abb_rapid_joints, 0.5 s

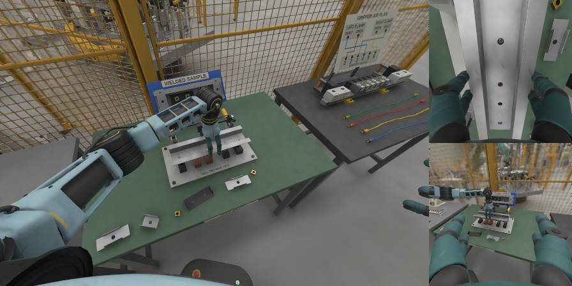R joints -27 27 70 135 -58 85 -129, 318 -332 1251, 66 72 -21, 73 -68 -4, 112, tips 19 -66 131, 19 66 131, -19 66 131, -19 -66 131. L joints 63 13 -64 58 -123 91 -111, 572 99 952, 0 1 -100, -87 -50 0, 97, tips 19 56 132, 19 -57 132, -19 -57 132, -19 57 132. Torso joints 812. Base. Camera 130 11 1507, 62 10 -78, 15 -99 0
T_ROB_R: MoveAbsJ [-26.9,26.9,69.9,135.4,-57.7,85.5,-128.8], vmax, fine, tool0;
T_ROB_R: g_MoveTo 111.7;
T_ROB_R: Set_thumb [18.6,-65.9,131.2];
T_ROB_R: Set_index [18.6,65.7,131.2];
T_ROB_R: Set_middle [-18.6,65.7,131.2];
T_ROB_R: Set_ring [-18.6,-65.7,131.2];
T_ROB_L: MoveAbsJ [62.6,12.7,-64.3,58.2,-122.7,91.0,-111.0], vmax, fine, tool0;
T_ROB_L: g_MoveTo 97.4;
T_ROB_L: Set_thumb [18.6,56.5,131.7];
T_ROB_L: Set_index [18.6,-57.1,132.1];
T_ROB_L: Set_middle [-18.6,-57.0,132.1];
T_ROB_L: Set_ring [-18.6,56.7,132.3];
Set_torso [811.9];
Set_base [0.0,0.0,0.0];

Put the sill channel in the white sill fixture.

T_ROB_R: MoveAbsJ [-26.9,26.8,70.1,135.5,-57.6,85.6,-128.8], vmax, fine, tool0;
T_ROB_L: MoveAbsJ [60.3,10.8,-66.1,52.9,-123.8,85.5,-112.9], vmax, fine, tool0;
T_ROB_L: g_MoveTo 82.6;
T_ROB_L: Set_thumb [18.6,25.8,133.2];
T_ROB_L: Set_index [18.6,-8.1,129.4];
T_ROB_L: Set_middle [-18.6,-8.0,129.5];
T_ROB_L: Set_ring [-18.6,8.0,129.6];
Set_base [-0.1,-0.1,0.0];
